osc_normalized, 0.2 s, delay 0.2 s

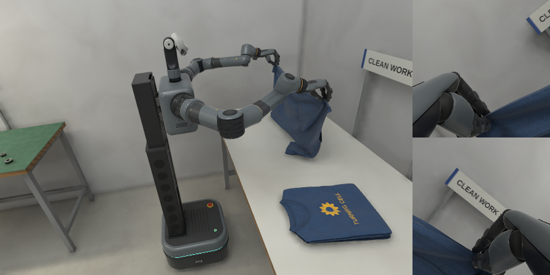R 711 -259 1182, 56 0 -83, 83 0 56, 1, tips 16 35 125, 24 52 125, 6 53 126, -13 48 122. L 719 326 1202, 56 -1 -83, -83 2 -56, 0, tips 16 -35 124, 24 -50 125, 6 -52 125, -13 -48 121. Base. Camera 75 -1249 1655, 7 86 -51, 98 -14 -11

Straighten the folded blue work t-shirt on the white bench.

[0.137, 0.001, -0.111, 0.001, 0.047, 0.000, 1.00, 0.000, 0.000, 0.000, 0.000, 0.000, 0.000, 0.000, 0.000, 0.000, 0.000, 0.000, 0.000, 0.130, 0.000, -0.111, -0.001, 0.027, -0.001, 1.00, 0.000, 0.000, 0.000, 0.000, 0.000, 0.000, 0.000, 0.000, 0.000, 0.000, 0.000, 0.000, 0.000, 0.000, 0.000]
